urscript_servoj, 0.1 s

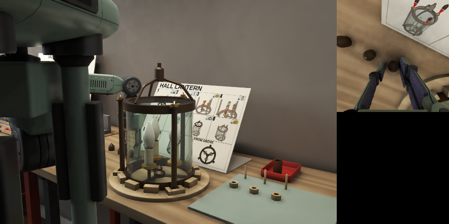R joints -46 107 90 108 74 85 -53, 693 -75 21, 0 0 -100, -15 -99 0, 35. Torso joints 606. Base. Camera -378 -348 367, 98 12 -18, 12 -99 0
servoj([-0.8010, 1.8738, 1.5762, 1.8846, 1.2847, 1.4783, -0.9213])
rq_move(180)
set_torso([0.606])
set_base([0.000, 0.000, 0.0000])

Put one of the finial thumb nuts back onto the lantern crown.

servoj([-0.8008, 1.8746, 1.5749, 1.8836, 1.2834, 1.4794, -0.9208])
rq_move(216)
set_base([0.000, 0.000, -0.0001])
